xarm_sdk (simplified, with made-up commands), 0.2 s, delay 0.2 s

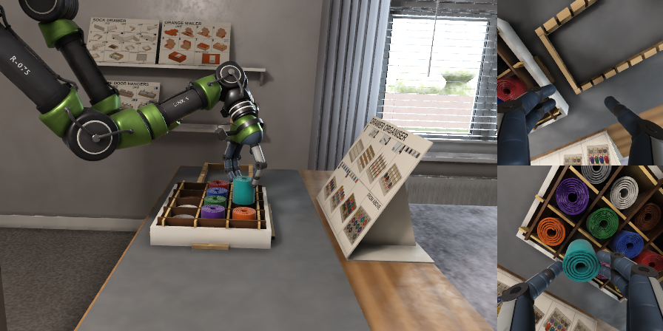R 610 26 133, 0 0 -100, -68 73 0, 48, tips 0 -32 145, 12 32 146, -12 33 147. L 607 306 137, 0 0 -100, 58 82 0, 72, tips 0 45 145, 12 -44 147, -12 -44 147. Base. Camera 607 -985 415, 1 97 -24, 100 0 4
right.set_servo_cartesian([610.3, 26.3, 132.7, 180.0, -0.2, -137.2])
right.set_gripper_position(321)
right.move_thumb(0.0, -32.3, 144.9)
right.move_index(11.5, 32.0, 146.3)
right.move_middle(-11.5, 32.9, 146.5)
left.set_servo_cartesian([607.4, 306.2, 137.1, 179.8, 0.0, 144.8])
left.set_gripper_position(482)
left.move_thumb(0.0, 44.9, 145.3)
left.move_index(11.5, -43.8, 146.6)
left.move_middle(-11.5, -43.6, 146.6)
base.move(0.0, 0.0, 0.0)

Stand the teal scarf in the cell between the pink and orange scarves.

right.set_servo_cartesian([610.9, 26.2, 117.3, 179.7, 0.5, -136.7])
right.set_gripper_position(224)
right.move_thumb(0.0, -17.5, 141.1)
right.move_index(11.5, 19.2, 143.4)
right.move_middle(-11.5, 19.0, 143.7)
left.set_servo_cartesian([607.5, 306.4, 137.0, 179.7, 0.0, 144.8])
left.set_gripper_position(484)
left.move_thumb(0.0, 45.2, 145.3)
left.move_index(11.5, -44.2, 146.6)
left.move_middle(-11.5, -44.0, 146.6)
base.move(0.1, 0.0, 0.0)
